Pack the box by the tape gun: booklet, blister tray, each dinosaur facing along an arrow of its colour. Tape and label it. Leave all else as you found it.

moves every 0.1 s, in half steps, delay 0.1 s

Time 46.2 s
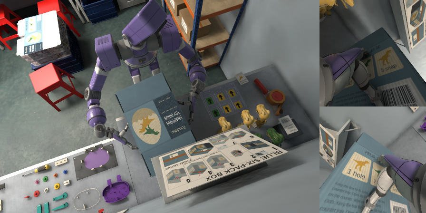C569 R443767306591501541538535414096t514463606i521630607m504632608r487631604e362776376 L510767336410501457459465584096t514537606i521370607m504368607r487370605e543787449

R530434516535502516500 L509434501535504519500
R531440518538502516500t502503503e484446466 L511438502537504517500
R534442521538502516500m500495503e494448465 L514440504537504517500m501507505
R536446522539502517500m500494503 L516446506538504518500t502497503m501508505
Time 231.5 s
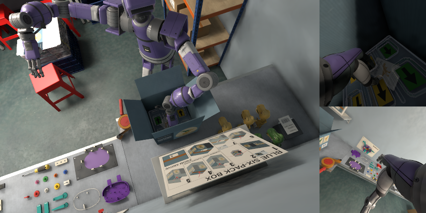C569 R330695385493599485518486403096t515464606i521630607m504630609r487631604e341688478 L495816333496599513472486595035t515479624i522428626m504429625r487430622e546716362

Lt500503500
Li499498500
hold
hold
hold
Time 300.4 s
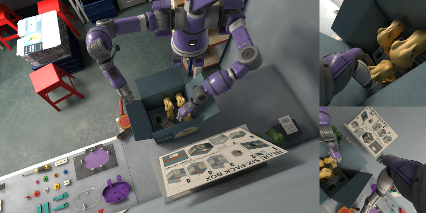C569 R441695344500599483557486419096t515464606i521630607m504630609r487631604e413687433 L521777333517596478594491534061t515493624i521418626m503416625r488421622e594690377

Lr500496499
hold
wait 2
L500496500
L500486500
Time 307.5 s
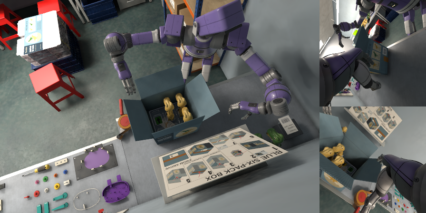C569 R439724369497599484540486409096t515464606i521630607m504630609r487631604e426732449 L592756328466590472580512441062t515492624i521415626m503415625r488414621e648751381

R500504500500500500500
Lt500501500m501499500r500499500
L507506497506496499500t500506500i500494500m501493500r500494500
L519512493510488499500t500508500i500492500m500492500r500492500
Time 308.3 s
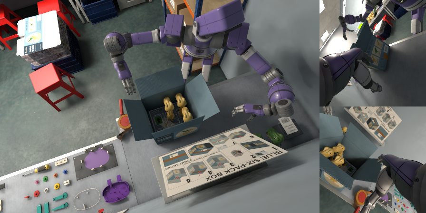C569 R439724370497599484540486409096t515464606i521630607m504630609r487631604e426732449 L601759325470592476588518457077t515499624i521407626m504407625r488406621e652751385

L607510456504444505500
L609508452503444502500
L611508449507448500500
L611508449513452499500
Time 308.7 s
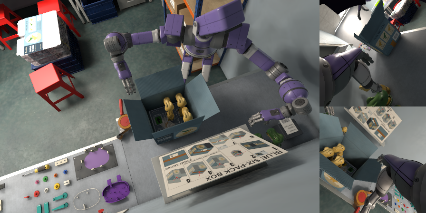C569 R439724370497599484540486409096t515464606i521630607m504630609r487631604e426732449 L624761315477592469597523497078t515500624i521407626m504407625r488406621e659749392

L604508452515454496500
L595508455515460496500
L575508463512468496500
L551506474509478497500
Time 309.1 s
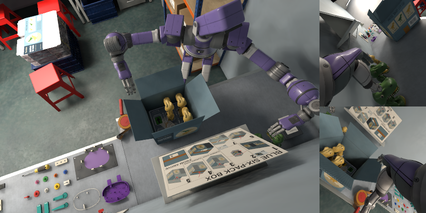C569 R439724370497599484540486409096t515464606i521630607m504630609r487631604e426732449 L648763304488596474592520532078t515500624i521407626m504407625r488406621e656743387

L527502484505488496500
L509500494502496497500
hold
hold
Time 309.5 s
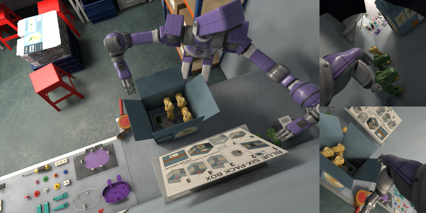C569 R439724369497599484540486409096t515464606i521630607m504630609r487631604e426732449 L655764301492597477589517543078t515500624i521407626m504407625r488406621e653738383

L500502500
L499516497500498500500
L500534493500496500500
L499548490
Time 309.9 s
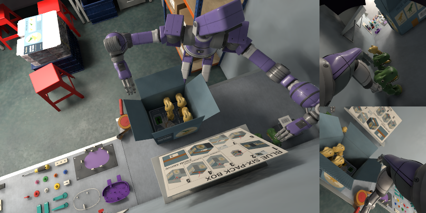C569 R439724370497599484540486409096t515464606i521630607m504630609r487631604e426732449 L655766301493597477588517544078t515500624i521407626m504407625r488406621e653739383

L498552489498498499500
L496552488
L495546489
L497530493
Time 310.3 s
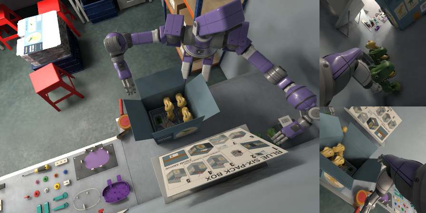C569 R439724370497599484540486409096t515464606i521630607m504630609r487631604e426732449 L655777298493597477588517545078t515500624i521407626m504407625r488406621e652744383

L501514496
hold
L500502500
hold
hold
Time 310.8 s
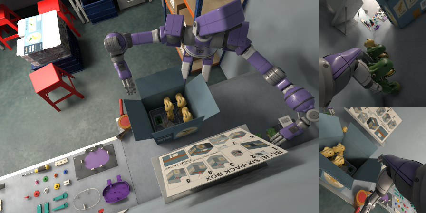C569 R439724370497599484540486409096t515464606i521630607m504630609r487631604e426732449 L655780297494597477588517545078t515500624i521407626m504407625r488406621e650745382

Lt500497500i500502500m500503500r500504500
Lt500495500i500504500m500505500r500506500
Lt500495500i500505500m500505500
Lt500495500i500505500m500505500r500506500
Lt500495500i500505500m500505500r500505500
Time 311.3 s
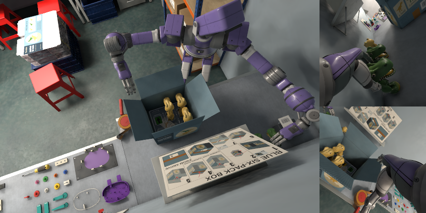C569 R439724370497599484540486409096t515464606i521630607m504630609r487631604e426732449 L655780297494597477588517545069t515495624i521411625m504412625r488412621e650745382

Lt500495500i500505500m500505500r500505500
Lt500496500i500505500m500505500r500505500
Lt500496500i500505500m500505500r500505500
Lt500496500i500505500m500505500r500505500
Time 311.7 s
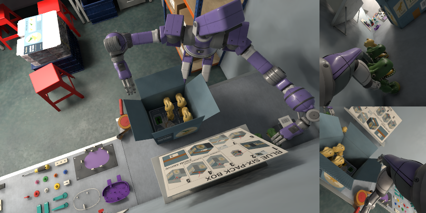C569 R439724370497599484540486409096t515464606i521630607m504630609r487631604e426732449 L655780297494597477588517545058t515490624i521417625m504418625r488418621e650745382

Lt500496500i500505500m500505500r500505500
Lt500501500i500505500m500500499r500505500
Li500505500r500504500
Li500505500r500504500
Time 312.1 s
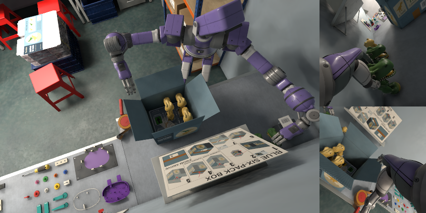C569 R439724370497599484540486409096t515464606i521630607m504630609r487631604e426732449 L655780297494597477588517545053t515489624i521423626m504420625r488425621e650745382

Li500502500m500500501r500504500
Lt500491499i500503499m500502500r500501500
Lt501483499i499507499m500504500
Lt501478497i499510498m500506499
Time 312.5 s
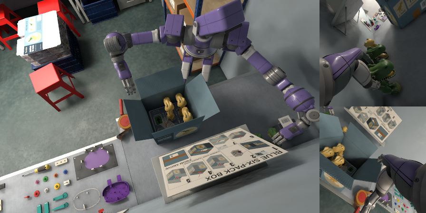C569 R439724370497599484540486409096t515464606i521630607m504630609r487631604e426732449 L655780297494597477588517545050t515488624i521426625m504420625r488428621e650745382

Li499511498
Lt501480497i500515497m501509499r500503500
hold
hold
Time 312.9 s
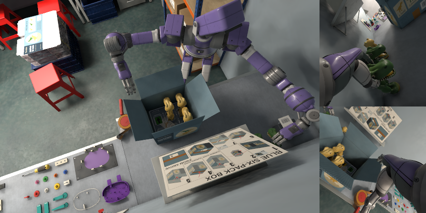C569 R439724370497599484540486409096t515464606i521630607m504630609r487631604e426732449 L655780297494597477588517545048t515486624i521426625m504421625r488428621e650745382

L500500500t501479496m500508498r500503499
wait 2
L500496500
L500488500
L499478502
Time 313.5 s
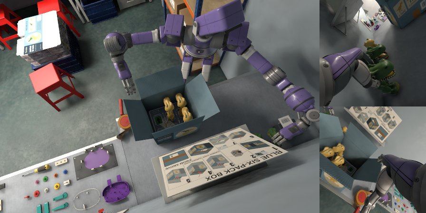C569 R439724369497599484540486409096t515464606i521630607m504630609r487631604e426732449 L655780297494597477588517545047t515487624i522427625m504422625r488429621e650745382

L498460506
L499440512497502501500e517480514
Re501502496 L497418522496504499500
L494406530496504499500
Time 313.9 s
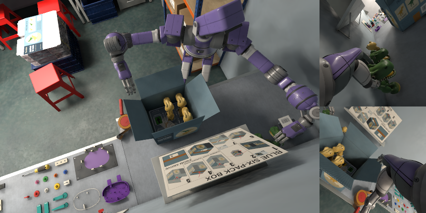C569 R439724369497599484540486409096t515464606i521630607m504630609r487631604e426731450 L655771299494597476588517545047t515487624i522427625m504422625r488429621e652742383

L491396535493504500500
L492386538491506499500
L492388540494506498500
L492384540493506500500
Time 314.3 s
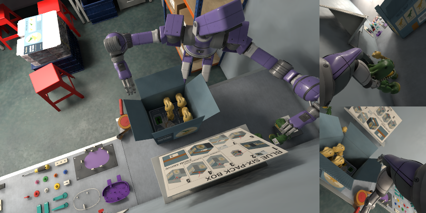C569 R439724370497599484540486409096t515464606i521630607m504630609r487631604e426732449 L653749306494596471590518541047t515487624i522427625m504422625r488429621e658737388

L489386538493504500500i499511498r500501500
L483388537494504498500
L468392529496502499500e489452491
L453398524496498502500
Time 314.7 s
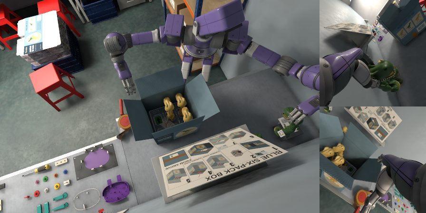C569 R439724370497599484540486409096t515464606i521630607m504630609r487631604e426732449 L651724314494594466591519536046t515486624i522428625m504422625r487429621e658729388

L437404518498494503500
L425408512498492503500
L420410512498492503500
L420412512499492504500e470446484
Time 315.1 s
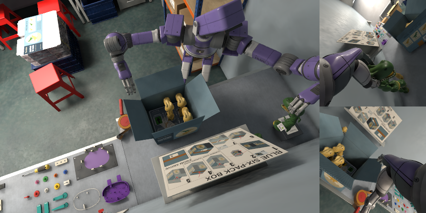C569 R439724370497599484540486409096t515464606i521630607m504630609r487631604e426732449 L638702318494593464589521539046t515486624i522428626m504422625r487429621e653719384

L418412510499492504500e464440486
L418416510498494503500e456442483
L412430513499498502500e461452491
L407450517502500501500e469462496
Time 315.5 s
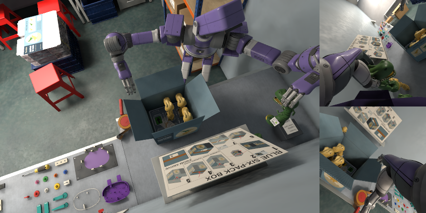C569 R439724370497599484540486409096t515464606i521630607m504630609r487631604e426732449 L620683321493593463586524544046t515486624i522428626m504422625r487429621e645707380

L402476524503506502500
L393496527504514501500
L387510528503518499500
L387516528503518499500
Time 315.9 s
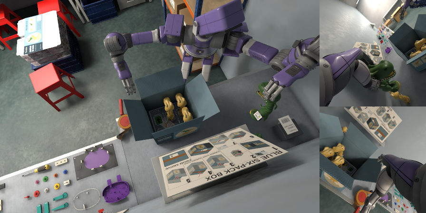C569 R439724370497599484540486409096t515464606i521630607m504630609r487631604e426732449 L598677326492594466588523541046t515486624i522428626m504422625r487429621e637702377

L385518532506518499500
L386518530506518499500
L383518530506520499500e454502479
L386516530506518499500
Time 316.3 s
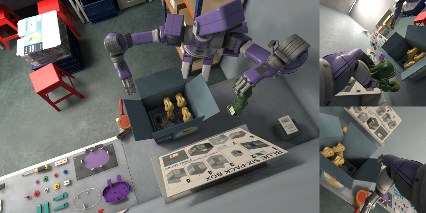C569 R439724370497599484540486409096t515464606i521630607m504630609r487631604e426732449 L572680333489595470593521529046t515486624i522428626m504422625r487429621e628704371

L385516532506518499500
L385520532504518501500
L386518530504518501500
L389516529506518499500
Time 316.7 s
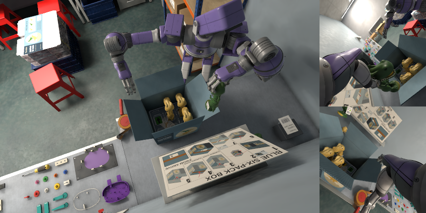C569 R439724370497599484540486409096t515464606i521630607m504630609r487631604e426731450 L546684340486596476597519517046t515486624i522428626m504422625r487429621e615703367

L396516527506516499500
L407514524503514499500
L432510519503512499500e457494503
L458506513502508501500
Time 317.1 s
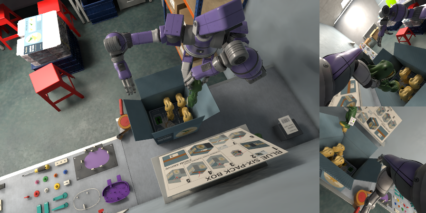C569 R439724370497599484540486409096t515464606i521630607m504630609r487631604e426731450 L523688346484597481598517505046t515486624i522428626m504422625r487429621e599702366

L482502505
L494500501
hold
hold
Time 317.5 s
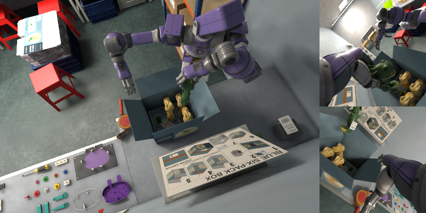C569 R439724369497599484540486409096t515464606i521630607m504630609r487631604e426732449 L518689348483597482598517502046t515486624i522428626m504422625r487429621e595702366

hold
B500498501
Lt500479497i498512497r501502500 B500495503
B500491505
B501487506
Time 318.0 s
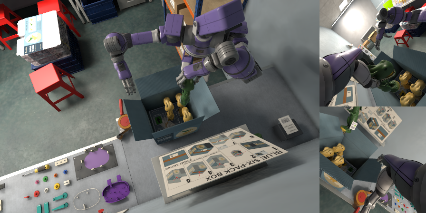C569 R439724369497599484540486409096t515464606i521630607m504630609r487631604e425732449 L517689348483597482598517502046t515486624i521428625m504422625r487429621e595702366

B501484508
L498500499 B501481510
B500478512
B500474513
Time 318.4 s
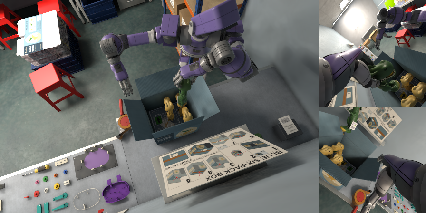C569 R435724367497599484542486410096t515464606i521630607m504630609r487631604e419732447 L513689348484597482598517505046t515486624i521428625m504422625r488429621e591702368

B501472514
B501470515
B501468517
B502466518
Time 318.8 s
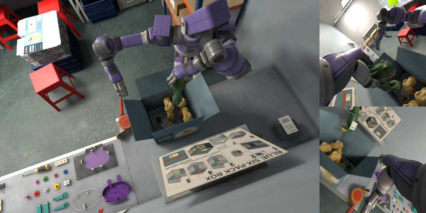C569 R427724365498599483546486412096t515464606i521630607m504630609r487631604e408732443 L506689349485597481598517509046t515486624i521428625m504422625r488429621e583702372

B502464519
B501463519
B501462520
B502462520
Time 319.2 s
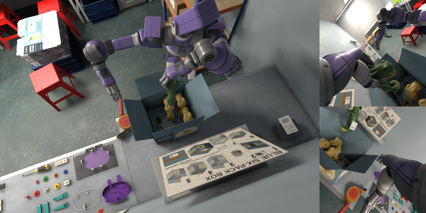C569 R417724360499599483551486415096t515464606i521630607m504630609r487631604e394732437 L498689348486597480597517514046t515486624i521428625m504422625r488429621e573702376

B502462520
B502461520
B501463519
B501464519
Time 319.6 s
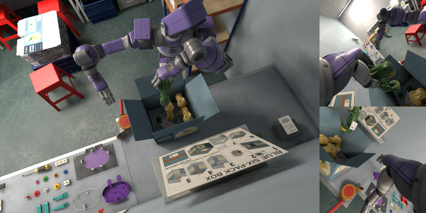C569 R407724354500599483556486418096t515464606i521630607m504630609r487631604e379732430 L488689347487597479596517521046t515486624i521428625m504422625r488429621e561702380

B501465519
B501466518
B501467517
B501469516
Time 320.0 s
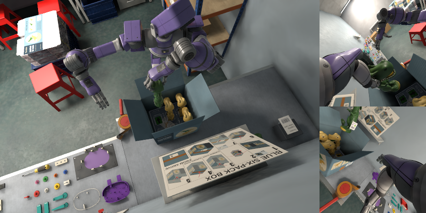C569 R399724348501599483561486422096t515464606i521630607m504630609r487631604e366732422 L480689347488597479595517526046t515486624i521428625m504422625r488429621e551702383

B501473514
B501475513
B501478511
B501481510
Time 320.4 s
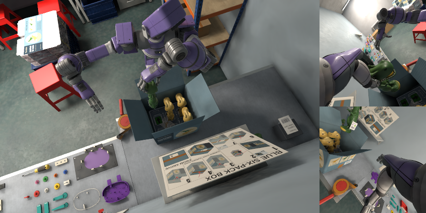C569 R392724344502599483564486425096t515464606i521630607m504630609r487631604e356732416 L473689345489597478594517530046t515486624i521428625m504422625r488429621e542702385

B501485508
B500488506
B500491504
B500495503
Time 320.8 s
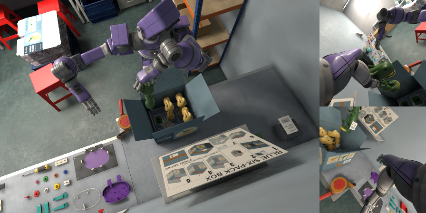C569 R388724340502599484566486426096t515464606i521630607m504630609r487631604e350732412 L469689344490597478593517533046t515486624i521428625m504422625r488429621e537702386

hold
hold
hold
hold
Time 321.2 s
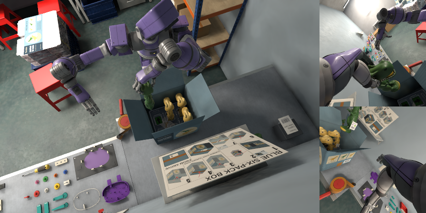C569 R387724340502599484566486427096t515464606i521630607m504630609r487631604e349732411 L468689344490597478593517533046t515486624i521428625m504422625r488429621e536702386

Lt499479497i500511498r500503499
hold
hold
L499496497502502497500
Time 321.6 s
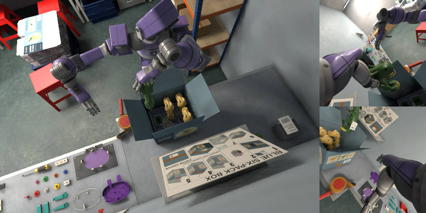C569 R387724340502599483566486427096t515464606i521630607m504630609r487631604e349732411 L468689344490597478593517533046t514486625i521428625m504422625r488429621e536702386

L498494496504504493500
L498494499506504494500
L503496499505504496500t501479496e496486507
L509500501500504500500
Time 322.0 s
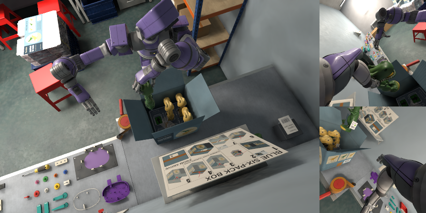C569 R387724340502599483566486427096t515464606i521630607m504630609r487631604e349732411 L468688344493598481594513531046t514486625i521428625m504422625r488429621e534699386

L512502503498504503500e523502506
L513504506497504505500
L512506508494504506500
L508506506
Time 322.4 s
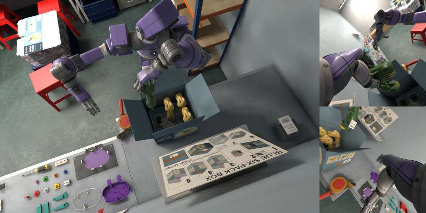C569 R387724340502599483566486427096t515464606i521630607m504630609r487631604e349732411 L470688345491598480595515528046t514486624i521428626m504422625r488429621e537699387

hold
hold
hold
Le509490508
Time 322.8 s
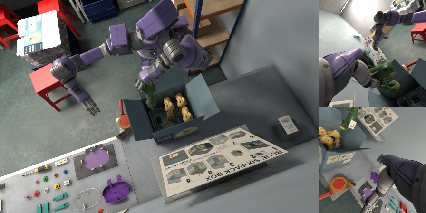C569 R387724340502599483566486427096t515464606i521630607m504630609r487631604e349732411 L471689345489597479595517527046t514486624i521428626m504422625r488429621e540701387

Le520474521
Le526464529
Lt502479497e525460534
Le520456535
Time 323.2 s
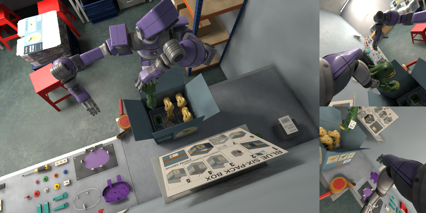C569 R387724340502599483566486427096t515464606i521630607m504630609r487631604e349732411 L471689345489597479595517527046t514486624i521428626m504422625r488429621e543696391

Le517460536
Le513462535
Le507462536
Le503460536
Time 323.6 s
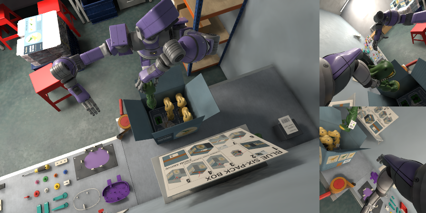C569 R387724340502599483566486427096t515464606i521630607m504630609r487631604e349732411 L471689345489597479595517527046t515486625i521428626m504422625r488429621e547687399

Le500462536
Le496462535
Le490462537
Le489468531
